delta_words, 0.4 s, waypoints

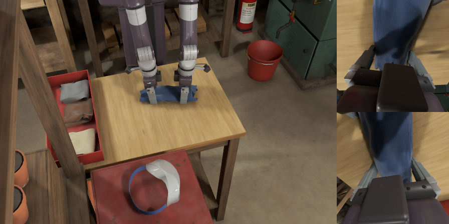R -92 1060 1085, 10 100 1, 0 1 -100, 93. L 35 1061 1084, -9 100 0, 1 0 100, 94. Base. Camera 1874, -2 74 68, 100 3 0

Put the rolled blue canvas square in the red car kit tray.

R down 1 away 3 tipaway 0 close 11 L down 1 away 2 close 11 B500500500
